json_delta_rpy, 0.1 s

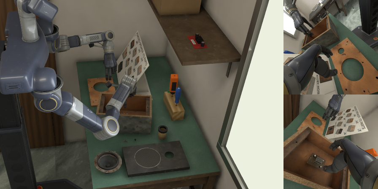R 470 154 154, 0 0 -100, 24 97 0, 69, tips 15 5 125, 24 89 126, 7 89 126, -10 40 66, -21 39 60. L 413 450 122, 0 0 -100, 1 100 0, 54, tips 15 -12 124, 24 -81 125, 6 -81 125, -10 -40 66, -21 -39 59. Base. Camera 156 -1340 1415, 20 76 -62, 97 -22 6

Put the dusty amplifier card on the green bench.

{"right": {"position": {"x": 0.0, "y": 0.0, "z": -3.1}, "grip": 0.64, "thumb": {"thumb_x": 0.0, "thumb_y": 1.0, "thumb_z": 0.0}, "index": {"index_x": 0.0, "index_y": -1.0, "index_z": 0.0}, "middle": {"middle_x": 0.0, "middle_y": -1.0, "middle_z": 0.0}}}
